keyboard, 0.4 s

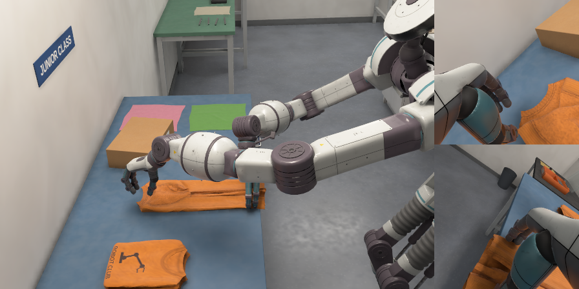R 90 1066 1440, 0 100 1, -5 1 -100, 99, tips 21 0 154, 29 116 155, 6 121 154. L -305 992 1389, -8 100 3, 93 9 -36, 36, tips 22 -29 153, 30 -86 154, 6 -86 155. Base. Camera 1892, -2 51 86, 100 4 0

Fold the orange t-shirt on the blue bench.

R> a5 r13 w14 i3 z13 thumb 0 -8 0 index 1 8 -1 middle 0 3 0
